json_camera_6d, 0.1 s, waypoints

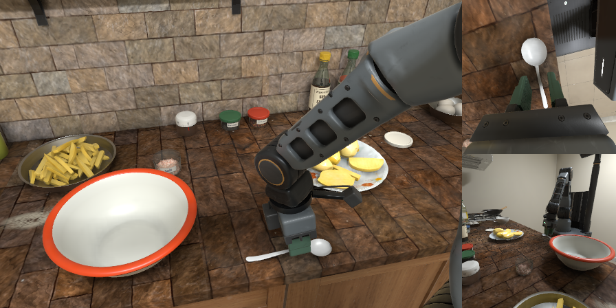R 120 157 622, 20 79 57, 13 56 -82, 31. Camera 526, -1 -82 -57
{"arm": {"position": [0.120, 0.157, 0.622], "rotation": [0.971, -0.239, -0.011, 0.128, 0.560, -0.819], "gripper": 0.031}}

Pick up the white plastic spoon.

{"arm": {"position": [0.120, 0.159, 0.625], "rotation": [0.973, -0.231, -0.022, 0.114, 0.561, -0.820], "gripper": 0.031}}
